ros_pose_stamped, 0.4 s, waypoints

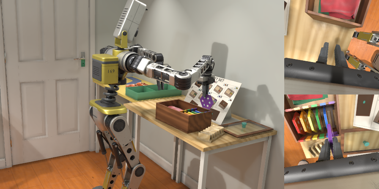R 413 -395 213, 5 0 -100, 99 13 5, 9. L 338 -38 182, 0 -26 -97, -100 -6 1, 18. Base. Camera -922 -1793 686, 52 82 -25, 85 -53 4
right_pose: {position: {x: 0.4130, y: -0.3954, z: 0.2134}, orientation: {x: 0.658, y: 0.752, z: 0.019, w: 0.020}}
right_gripper: {position: 0.0091}
left_pose: {position: {x: 0.3383, y: -0.0378, z: 0.1823}, orientation: {x: 0.721, y: -0.681, z: 0.090, w: 0.093}}
left_gripper: {position: 0.0180}
base: {forward: 0.0000, left: 0.0000, turn_left: 0.000}

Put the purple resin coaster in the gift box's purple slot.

right_pose: {position: {x: 0.4252, y: -0.3622, z: 0.2106}, orientation: {x: 0.684, y: 0.728, z: 0.027, w: 0.022}}
right_gripper: {position: 0.0005}
left_pose: {position: {x: 0.3382, y: -0.0378, z: 0.1824}, orientation: {x: 0.721, y: -0.681, z: 0.091, w: 0.093}}
base: {forward: 0.0001, left: 0.0000, turn_left: 0.000}
